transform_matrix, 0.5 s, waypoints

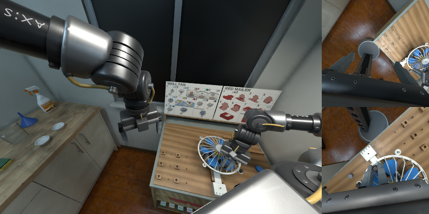R 229 -438 1047, -15 25 -96, 87 50 0, 14. L 381 -61 1302, 0 0 -100, 0 -100 0, 110. Base. Head -22 39. Camera 129 -32 1636, 72 -29 -63, -37 -93 0
right matrix: -0.477 0.867 -0.145 0.229 0.830 0.498 0.252 -0.438 0.291 0.000 -0.957 1.047; gripper: 0.014
left matrix: 1.000 0.000 0.001 0.381 0.000 -1.000 0.001 -0.061 0.001 -0.001 -1.000 1.302; gripper: 0.110
base: 0.000 0.000 0.000
head: -0.381 0.680

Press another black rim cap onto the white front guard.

right matrix: -0.209 0.976 -0.064 0.290 0.934 0.219 0.282 -0.372 0.289 -0.001 -0.957 1.033; gripper: 0.000
left matrix: 1.000 -0.001 0.000 0.382 -0.001 -1.000 -0.001 -0.061 0.000 0.001 -1.000 1.302
base: 0.000 0.000 0.001
head: -0.395 0.688
